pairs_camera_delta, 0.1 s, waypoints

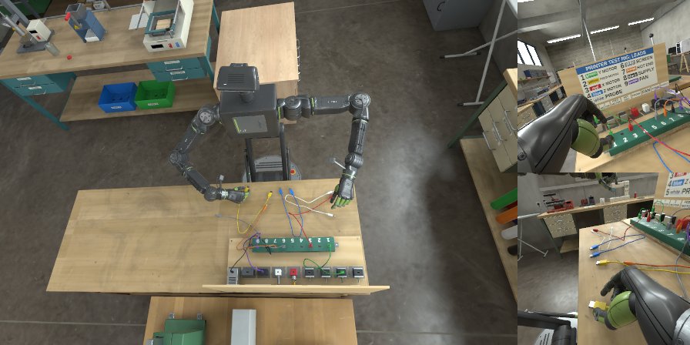R -76 100 1611, 45 -23 86, 85 41 -34, 13, tips 15 27 124, 15 67 125, 7 43 74, -10 40 66, -21 39 60. L 345 147 1295, -34 74 58, 9 -58 81, 13, tips 15 -27 124, 15 -67 125, 7 -44 74, -10 -41 66, -21 -39 59. Base. Camera 1492, -15 -43 -89

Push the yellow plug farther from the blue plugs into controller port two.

R: position x=+2 y=+5 z=+13 rotation rx=-0.5 ry=-1.1 rz=-1.2 grip=+1 thumb thumb_x=+0 thumb_y=+0 thumb_z=+0 index index_x=+0 index_y=+0 index_z=+0 middle middle_x=+0 middle_y=+0 middle_z=+0 ring ring_x=+0 ring_y=+0 ring_z=-1 little little_x=+1 little_y=+0 little_z=-1 | L: position x=+0 y=+0 z=+0 rotation rx=+0.1 ry=+0.2 rz=+0.1 grip=+1 thumb thumb_x=+0 thumb_y=+0 thumb_z=+0 index index_x=+0 index_y=-1 index_z=+0 middle middle_x=+0 middle_y=+0 middle_z=-1 ring ring_x=+0 ring_y=+0 ring_z=-1 little little_x=+0 little_y=+0 little_z=+0 | base forward=+0 left=+1 turn_left=+0.0
